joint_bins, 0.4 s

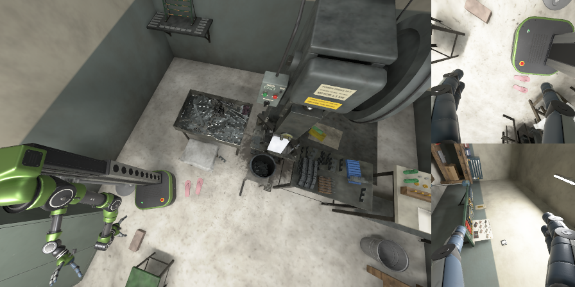R joints 1 -15 103 57 -43 -66, 548 -81 1130, 76 59 28, -22 -17 96, 126, tips 0 -75 146, 12 74 147, -12 74 147. L joints -28 4 66 18 -105 27, 338 45 811, 0 0 -100, -100 0 0, 126, tips 0 75 145, 12 -74 147, -12 -74 147. Torso joints 819. Base. Camera 188 988 2167, -34 -4 -94, 13 99 -9

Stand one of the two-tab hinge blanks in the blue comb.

128 128 129 128 128 128 255 128 128 128 128 128 128 128 128 128 128 128 129 128 128 128 255 128 128 128 128 128 128 128 128 128 128 150 126 129
